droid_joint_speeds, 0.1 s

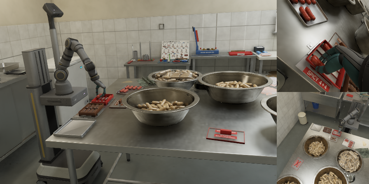R joints -23 22 -56 111 41 45 -55, 440 -146 901, -29 -1 -96, 96 1 -29, 20, tips 12 22 105, 18 55 106, 4 55 105. Torso joints 494. Base. Camera 1143 -1673 1433, -25 92 -30, 97 24 -6

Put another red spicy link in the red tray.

[0.00, 0.00, 0.00, 0.00, 0.00, 0.00, 0.00, 0.69, 0.000, -0.009, 0.000, 0.000, 0.010, -0.001, 0.000, 0.010, 0.000, 0.000, 0.000, 0.000, 0.00]
